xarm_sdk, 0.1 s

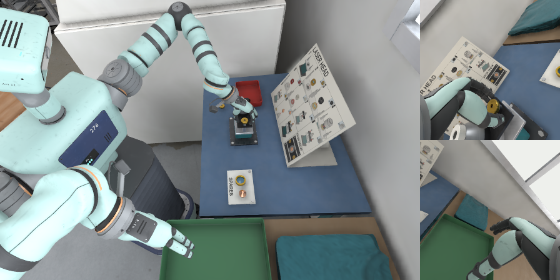R 479 -139 351, 0 0 -100, 100 0 0, 81, tips 13 -10 103, 18 89 104, 3 90 105. L 474 349 156, -1 1 -100, -98 -22 0, 35, tips 13 -16 105, 18 -63 106, 3 -63 106. Base. Camera 636 -160 801, -32 48 -82, 91 41 -11
right.set_servo_cartesian([479.4, -138.6, 351.2, -179.9, 0.0, 90.0])
right.set_gripper_position(850)
right.move_thumb(12.6, -10.3, 103.3)
right.move_index(17.8, 89.0, 104.3)
right.move_middle(3.4, 89.6, 105.3)
left.set_servo_cartesian([473.7, 348.7, 156.3, 179.8, 0.8, -77.5])
left.set_gripper_position(369)
left.move_thumb(13.2, -15.5, 104.8)
left.move_index(17.8, -63.1, 105.7)
left.move_middle(3.4, -63.1, 105.8)
base.move(0.0, 0.0, 0.0)

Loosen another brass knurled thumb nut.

right.set_servo_cartesian([479.7, -138.6, 351.0, -179.8, 0.1, 90.0])
left.set_servo_cartesian([474.6, 350.1, 156.5, 180.2, -0.3, -82.1])
left.set_gripper_position(371)
left.move_thumb(12.9, -14.9, 104.8)
left.move_index(18.4, -63.4, 105.8)
left.move_middle(3.4, -62.5, 105.8)
base.move(-0.1, 0.0, 0.0)
